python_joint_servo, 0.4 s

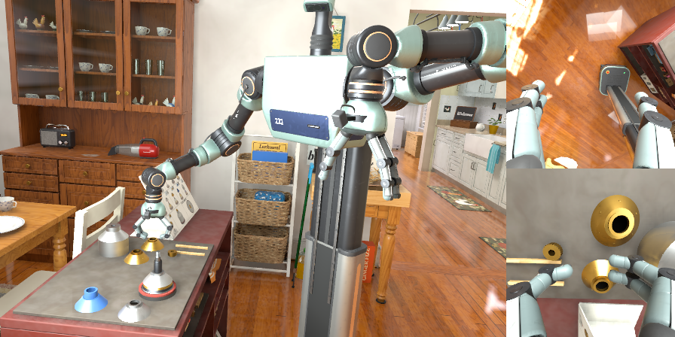R joints -15 43 84 44 -70 36, 326 -500 74, 0 0 -100, 76 -65 0, 46, tips 0 -32 130, 12 31 131, -12 31 131. L joints 6 106 130 -74 84 -52, 358 374 500, 0 0 -100, 0 -100 0, 126, tips 0 75 145, 12 -74 147, -12 -74 147. Torso joints 938. Base. Camera 962 784 667, -64 -74 -21, -76 64 5
right.servo_j([-0.270, 0.755, 1.470, 0.776, -1.228, 0.636])
right.gripper.move(0.046)
right.move_thumb(0.000, -0.032, 0.130)
right.move_index(0.012, 0.031, 0.131)
right.move_middle(-0.012, 0.031, 0.131)
left.servo_j([0.098, 1.847, 2.265, -1.293, 1.472, -0.905])
left.gripper.move(0.126)
left.move_thumb(0.000, 0.075, 0.145)
left.move_index(0.012, -0.074, 0.147)
left.move_middle(-0.012, -0.074, 0.147)
torso.move(0.938)
base.move(0.000, 0.000, 0.000)

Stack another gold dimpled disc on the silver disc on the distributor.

right.servo_j([-0.290, 0.817, 1.288, 0.897, -1.080, 0.481])
right.move_middle(-0.012, 0.030, 0.130)
left.servo_j([0.098, 1.846, 2.264, -1.294, 1.473, -0.905])
